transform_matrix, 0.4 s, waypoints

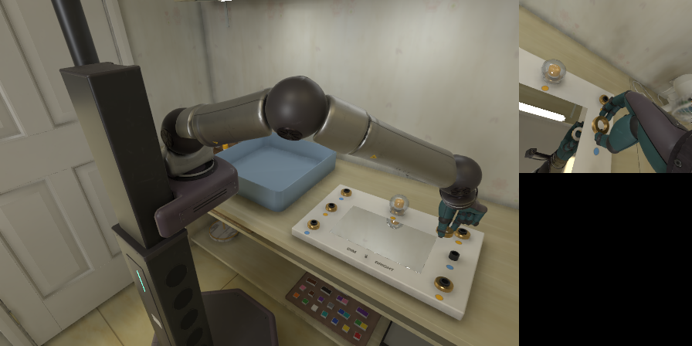R 394 -571 110, 0 1 -100, 97 -24 0, 29, tips 15 23 124, 24 67 125, 7 67 125, -10 43 56, -22 41 51. Base. Camera -309 -584 606, 64 59 -49, 65 -76 -5
matrix: 0.244 0.970 0.000 0.394 0.970 -0.244 0.006 -0.571 0.006 -0.001 -1.000 0.110; gripper: 0.029; thumb: 0.015 0.023 0.124; index: 0.024 0.067 0.125; middle: 0.007 0.067 0.125; ring: -0.010 0.043 0.056; little: -0.022 0.041 0.051
base: 0.000 0.000 0.000

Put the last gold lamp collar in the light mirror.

matrix: 0.286 0.958 -0.005 0.391 0.958 -0.286 -0.001 -0.608 -0.002 -0.004 -1.000 0.068; gripper: 0.014; thumb: 0.017 0.038 0.121; index: 0.022 0.059 0.123; middle: 0.007 0.061 0.123; ring: -0.010 0.042 0.056; little: -0.021 0.041 0.051
base: 0.000 0.001 0.000
